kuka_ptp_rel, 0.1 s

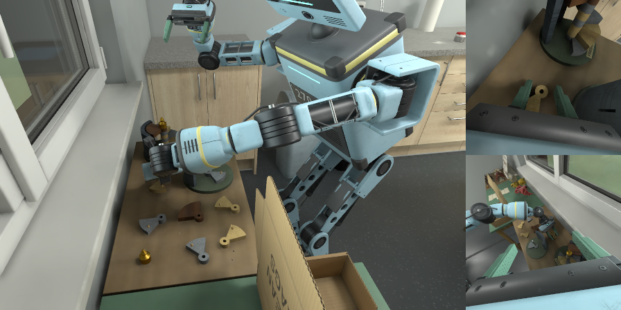R joints 98 45 -17 115 -87 94 6, 488 -208 408, 46 67 -58, 82 -57 0, 110. L joints 116 1 -126 39 -14 52 -84, 649 -47 28, -3 -69 -73, -100 3 1, 44. Torso joints 390. Base. Camera 752 765 639, -34 -76 -56, -91 41 0

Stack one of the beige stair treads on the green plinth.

L: PTP_REL {A1 -0.42, A2 -0.22, A3 0.06, A4 -0.53, A5 -0.06, A6 0.07, A7 -0.19}
